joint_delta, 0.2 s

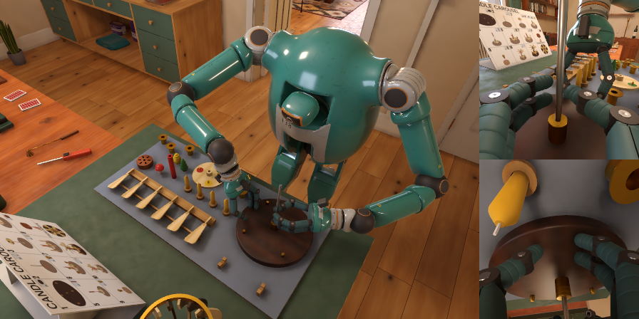R joints 75 40 -64 97 84 -72 -112, 439 -2 49, -8 36 -93, -100 0 8, 35, tips 0 -27 146, 12 25 147, -12 25 147. L joints 11 38 -16 112 -66 33 -168, 435 97 103, 48 -88 -2, -88 -48 -1, 14, tips 0 16 145, 12 -15 146, -12 -15 146. Torso joints 466. Base. Camera 946 321 850, -59 -41 -69, -58 81 0

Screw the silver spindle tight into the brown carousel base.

R499499499495502498498503t500498501i500500500m500500500 L501500500500500499501511t500505500i500494500m500493500 B500500500
